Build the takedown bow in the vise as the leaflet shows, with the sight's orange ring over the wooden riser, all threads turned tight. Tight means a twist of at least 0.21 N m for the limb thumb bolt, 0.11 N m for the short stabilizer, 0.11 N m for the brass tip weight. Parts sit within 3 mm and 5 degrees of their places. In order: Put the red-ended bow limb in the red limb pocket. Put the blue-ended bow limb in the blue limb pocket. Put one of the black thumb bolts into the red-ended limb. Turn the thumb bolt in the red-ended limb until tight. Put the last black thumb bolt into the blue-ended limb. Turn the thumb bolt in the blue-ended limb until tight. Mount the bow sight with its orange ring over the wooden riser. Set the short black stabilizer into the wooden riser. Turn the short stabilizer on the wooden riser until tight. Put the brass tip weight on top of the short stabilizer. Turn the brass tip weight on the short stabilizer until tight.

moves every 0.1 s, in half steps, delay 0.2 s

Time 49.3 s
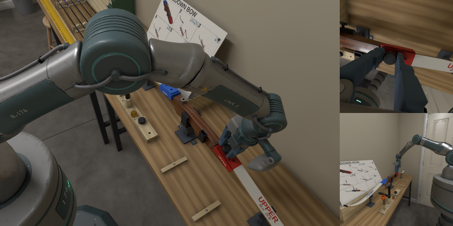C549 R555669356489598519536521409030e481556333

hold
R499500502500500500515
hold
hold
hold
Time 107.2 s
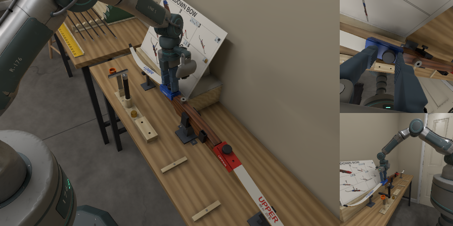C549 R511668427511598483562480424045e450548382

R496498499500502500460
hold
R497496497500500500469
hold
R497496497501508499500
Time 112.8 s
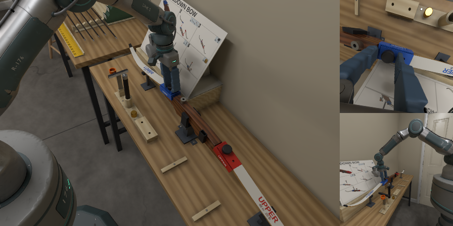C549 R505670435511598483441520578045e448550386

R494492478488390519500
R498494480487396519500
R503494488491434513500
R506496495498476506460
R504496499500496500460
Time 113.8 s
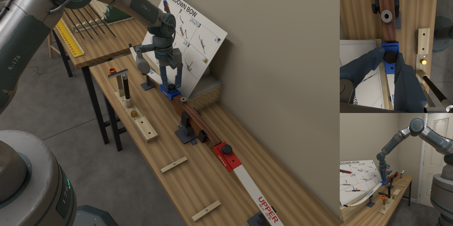C549 R504669430510598483402507479030e448547384

R499500512512608479500
R501498512513610478500
R506498511514610478500
R508498509513610478500
R510496508512610478500
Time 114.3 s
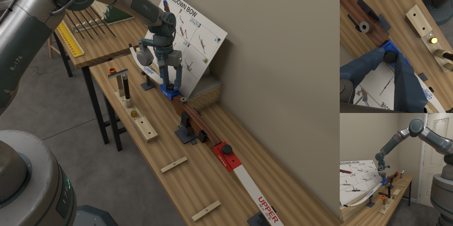C549 R504670432510598482410517540030e448549385

R511496506514610478500
R513496501513612477500
R513494499513612479500
R512494494513610478500
R511494492513610479500
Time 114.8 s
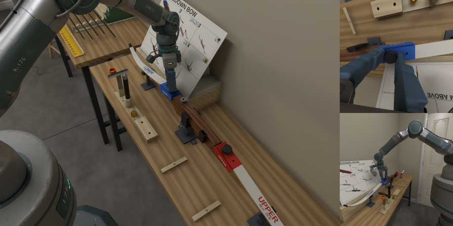C549 R508670435510598483499517599030e449552386

R511494489512612480500
R509494487511614481500
R504494484512616480500
R502492482512614479500
R498494482513616479500
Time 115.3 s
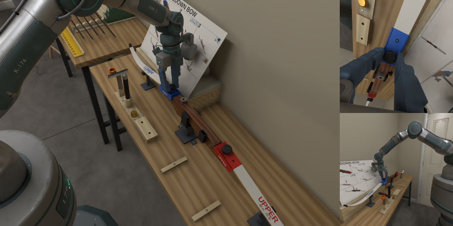C549 R511669433510598483584500555031e451552385

R497494483511608482500
R496496490508570490500
R497496495503528497500
hold
hold
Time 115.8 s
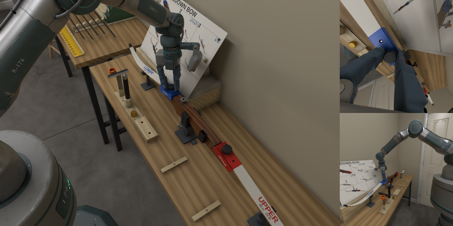C549 R511668429511598483594484470030e451550383

R498496501502504499515
hold
hold
hold
hold
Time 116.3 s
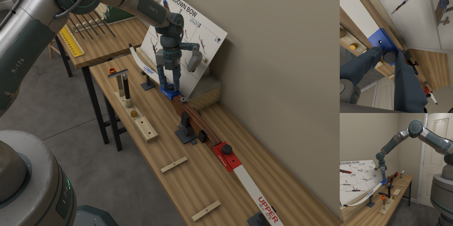C549 R511668429511598483593484467036e451550383

R501496497
R503496497
hold
hold
hold
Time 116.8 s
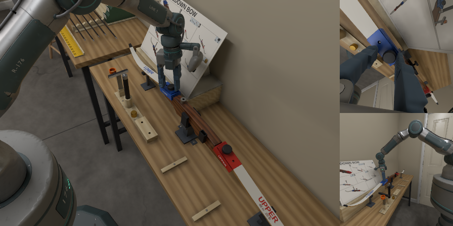C549 R512668429511598483593484466045e451550383

R496476500
R491456505500498500479
R474440516499492503500
R457442527500478504500
R442452535500450511500
R432466539498424515500
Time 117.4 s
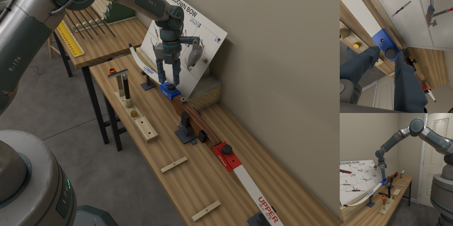C549 R510661431511598483594484468031e448546382

R428478541497406519500
R427486539498400518500
R427490538499400518500
R425494540500398517500
R424498541502398515500
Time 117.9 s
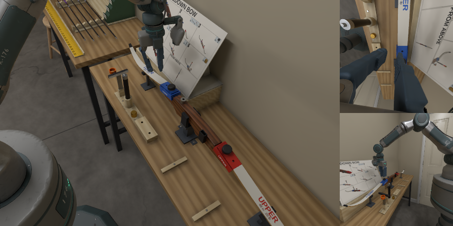C549 R493653442508599488594497535024e439540383

R427500539504398514500
R426504538504398512500
R426510539505398511500
R426514540505398509500
R427520537507402507500
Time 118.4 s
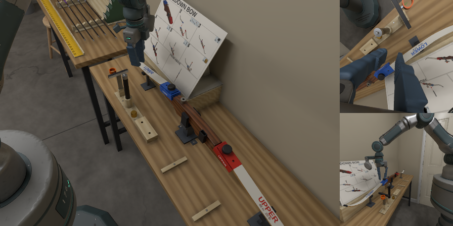C549 R474653453504600495528504596024e431537386

R430532533505420507500
R439542531505444505500
R463542521503470503500
R482536508502490501500
R496520500
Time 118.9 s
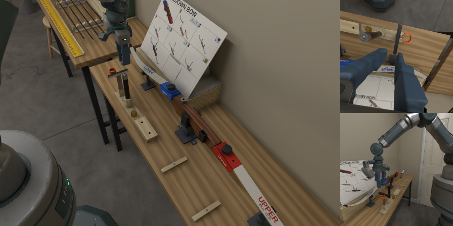C549 R456661463500600501453499588024e425540392

hold
hold
hold
R502510489498498499500
R507524481
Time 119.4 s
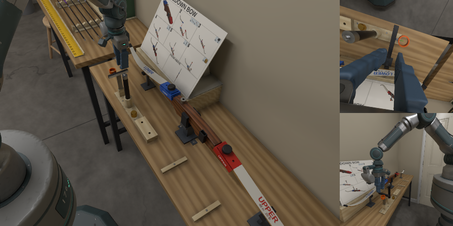C549 R454667464499600501449499586024e424543394

R506536483498498499500
R502540492
R500534496
R501524494
R501510494
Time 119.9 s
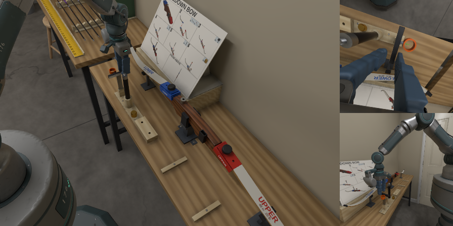C549 R455672462500600500448500585024e426546396

R499502494
hold
R499496497500500500476
hold
hold
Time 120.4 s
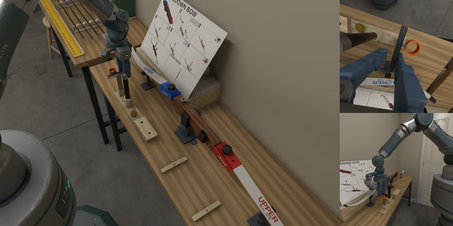C549 R455677461500600500448500585024e427547397

hold
hold
hold
hold
hold
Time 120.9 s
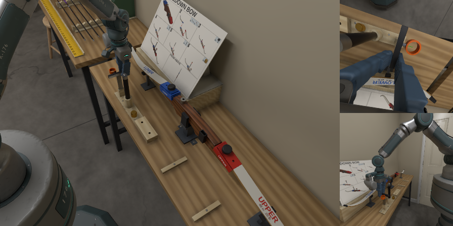C549 R455677461500600500448500585011e427547397

R497476498
R497452498
R498420499
R499398497500502500500
R499382497500512500500
R499380497500522500500
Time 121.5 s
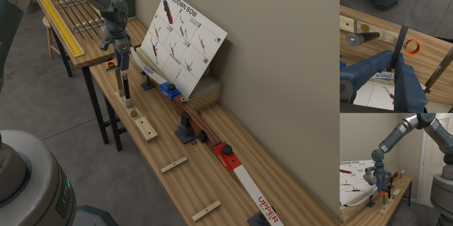C549 R455666461500600500448500585011e425543394

R499384497500534500500
R502394496500544500500
R507414490500544500500
R516434478500540500500
R538448456500544500500
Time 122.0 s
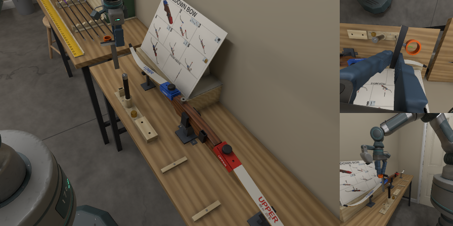C549 R456637461500600501473500596011e421530383

R558458435500552500500
R573468420500558500500
R576474413500560500500
R577480411500560500500
R577484413500560500500
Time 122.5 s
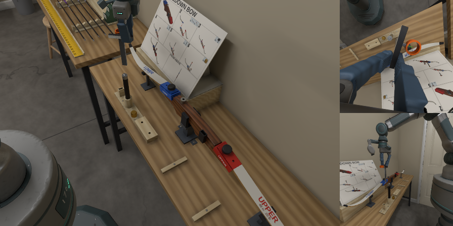C549 R469626447500600501519499598011e423524373

R578488412497560499500
R579490411497560499500
R578492411499560498500
R577494411500554500500
R578496411500540500500
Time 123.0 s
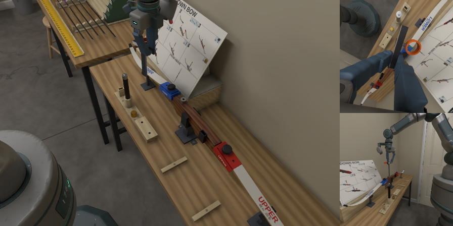C549 R490623424499600501568500573011e430520361

R579498412498526499500
R579500412500512497500
R578502412
R578504412
R578508412498500499500
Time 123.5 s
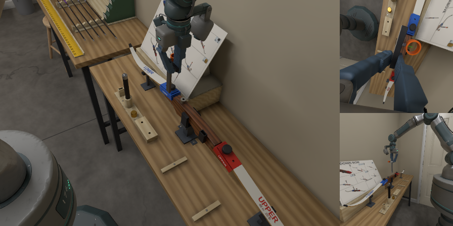C549 R512624401500600501585500552011e438520352

R578512412
R577518414
R570526421
R560534434
R538534458
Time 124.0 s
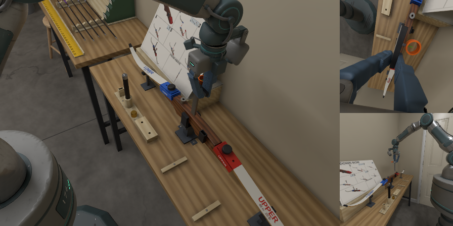C549 R533628379499600501585500552011e450525345

R517532480
R501518494
hold
hold
hold
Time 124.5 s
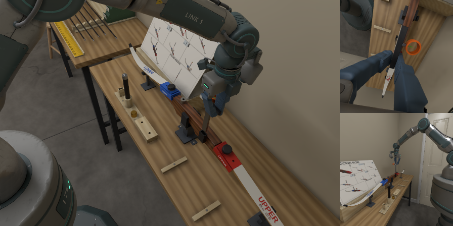C549 R540636371500600501585500552011e458530343

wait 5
R497508501
R496520502503500499500
R496526502
R497522501
R498516499
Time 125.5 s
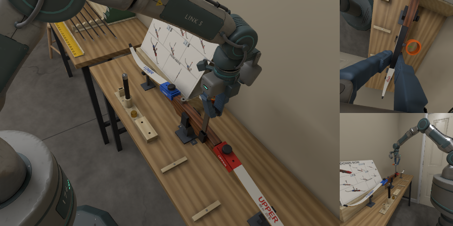C549 R540638371500600501585499552011e458531343

R498512499
hold
hold
hold
hold
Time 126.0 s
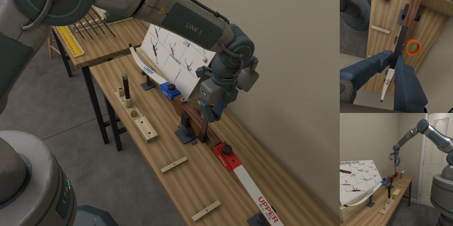C549 R540643372500600502585499552011e460532343

R498512499
R498526499
R497534501
R497530501
R496522500
R498516499
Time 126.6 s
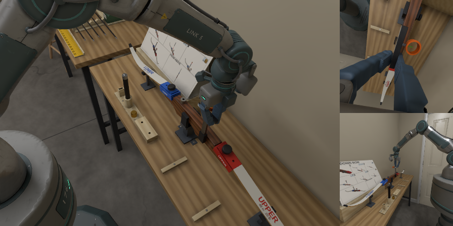C549 R540647372500600502585499552011e461534344

R498508499
hold
hold
R496502500500500500513
hold
hold
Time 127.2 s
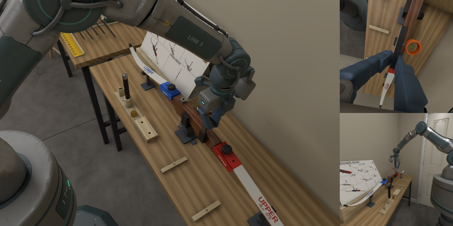C549 R540651372500600502585499552011e463535344

hold
R498496499
R502494501
R503494502
hold
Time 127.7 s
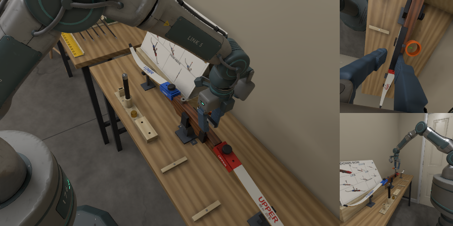C549 R540652372500600502585499552024e463536344

hold
hold
hold
R498476499
R496456500500500500512
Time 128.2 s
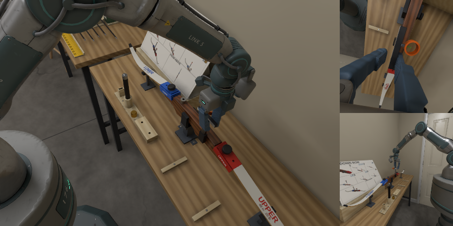C549 R540651372500600502585499552024e463536345

R481446512
R461450528500494500500
R436460550498476499500
R416470567498456499500
R404482578500434500500
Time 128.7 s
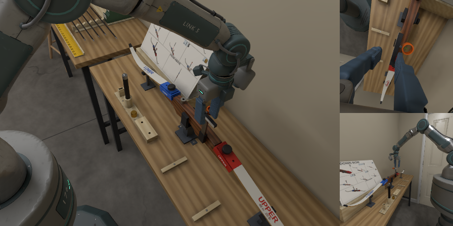C549 R537642375500600502584499554036e458531345

R400488580500416500500
R399496582500408500500
R400500582501406502500
R399504581501406502500
R401504580500408502500
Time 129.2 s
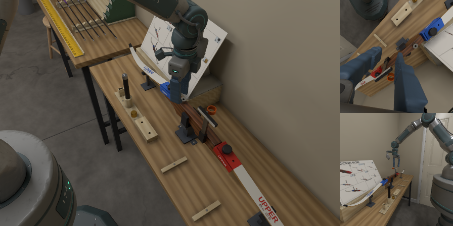C549 R513638395501600501538499593036e443522352

R399508580500408502500
R399512579500406502500
R400516580500406500500
R402518580502408501500
R402524579500414503500
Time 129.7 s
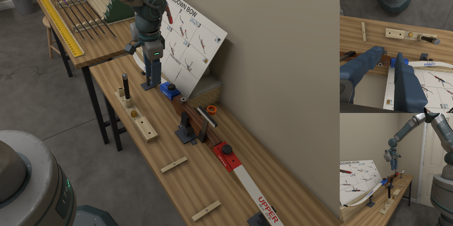C549 R487640417500600500455500589036e432520360

R407530576501422501500
R415538570501444502500
R427542556501468502500
R454542535
R480536515503498501500
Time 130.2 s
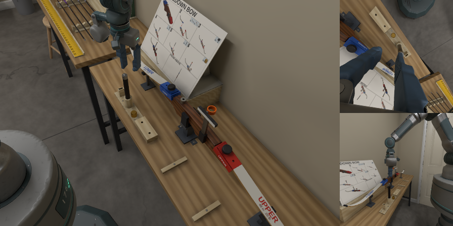C549 R462648437500600500407500537036e424524373

R494520502
hold
hold
hold
R504510494
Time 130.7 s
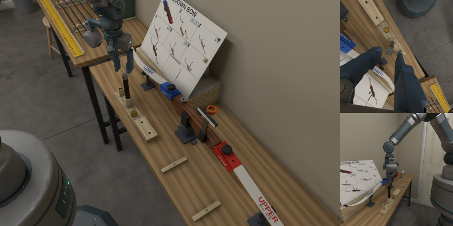C549 R456655442500600501405499531036e423527378

R510524491501500502500
R508534493
R503534495
R501528497
R503520495
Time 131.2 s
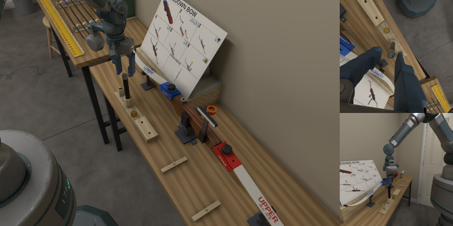C549 R457660441499600501405498532036e425529380

R503510495
hold
R499496498
R499496498500500500464
hold
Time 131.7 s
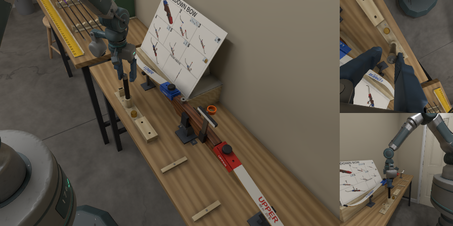C549 R458665441499600501405498532036e427532382

hold
hold
hold
hold
hold
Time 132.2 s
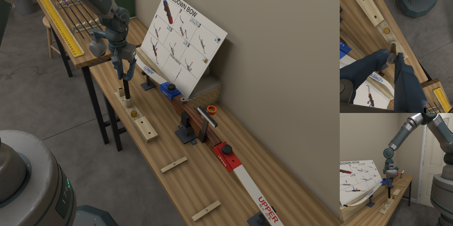C549 R458665441498600501405498532021e427532382

hold
R499476498
R499452498
R499422496
R502406493
R513402489500494500500
R528412482500484500500
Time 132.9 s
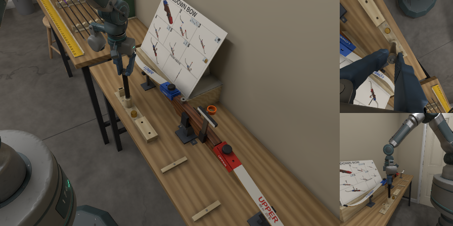C549 R458657441498600501405498532020e425528378

R546422473500458500500
R561430467499432498500
R571436462500412498500
R573442460500404498500
R575446458500400498500
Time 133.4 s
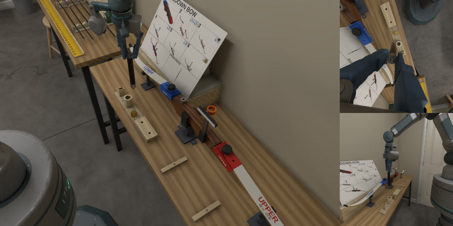C549 R468635436499600501400498503020e424520367

R575450458501398498500
R576452457499398497500
R580456457500400497500
R581460456500400497500
R583464456501400497500
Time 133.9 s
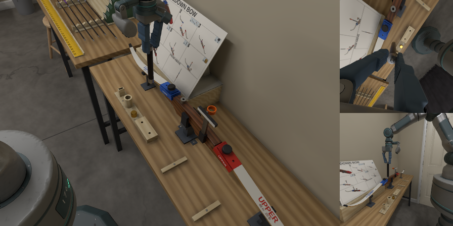C549 R488621426499600501436500423020e429519360

R584468454499404498500
R582474455500412498500
R575490458500434498500
R564506463500460498500
R540520476
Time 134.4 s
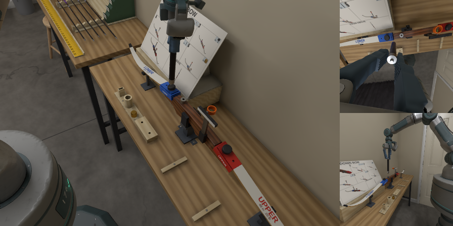C549 R510613415499600501517501402020e439522357

R517526489501496498500
R501518496
hold
hold
hold
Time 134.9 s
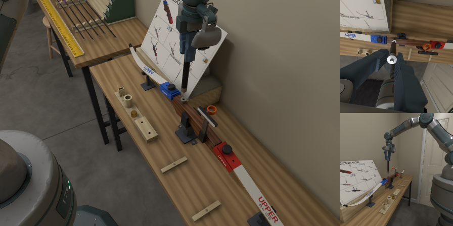C549 R520618410499600501535501406020e445526357

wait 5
R500510500497500501500
R502522501
R502528501497500501500
R500524500497500501500
R499520497
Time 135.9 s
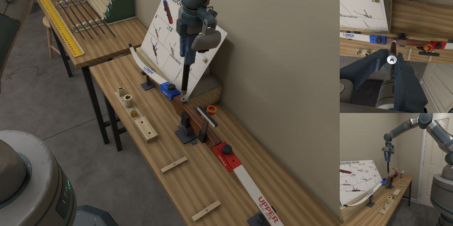C549 R520621411499600500535500406020e446527358

R499518497
R499514497
R497510497
R497506497
hold
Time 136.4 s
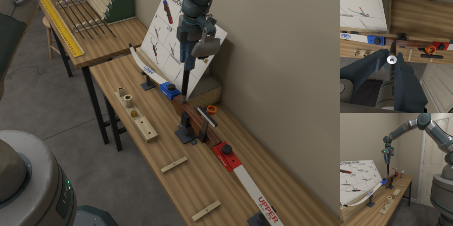C549 R521627411498600498535499406020e448529360

hold
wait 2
R501500498501508498500
R496500499501548498500
R492500497501594498500
R490500500500618500500
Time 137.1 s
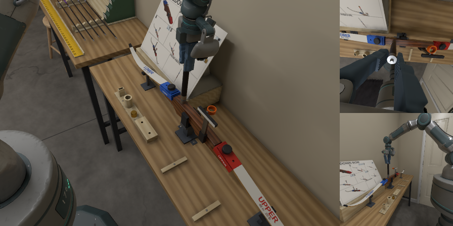C549 R520627411498600498533499406020e448530360

R490500502500624500500
R491500504500624500500
R492500506500624500500
R493500508500624500500
R495500509500622500500
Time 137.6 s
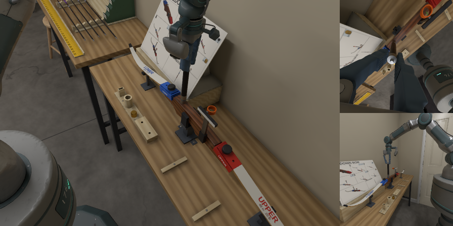C549 R518627411497600500449499414020e447529359

R497498510500622500500
R499498510500624500500
R502498510500624500500
R504498509502622500500
R508498508502622499500
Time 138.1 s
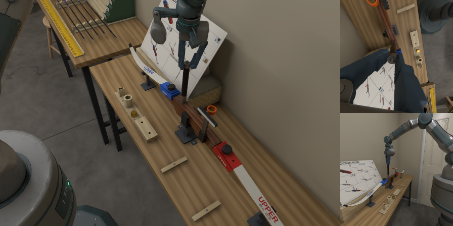C549 R517628414498600502402498518020e446528360

R509498506502624499500
R510498504500624500500
R511498501500622500500
R513498499501622498500
R512498497500624498500
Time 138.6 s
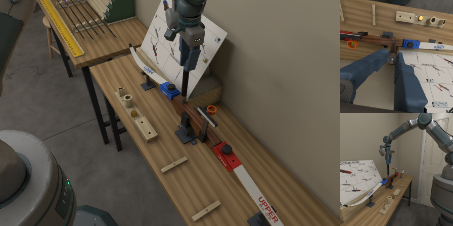C549 R518628416500600502473498596020e447529361

R511498494500624498500
R510498494499622498500
R509498491499622498500
R507498490500624500500
R504498489500624500500
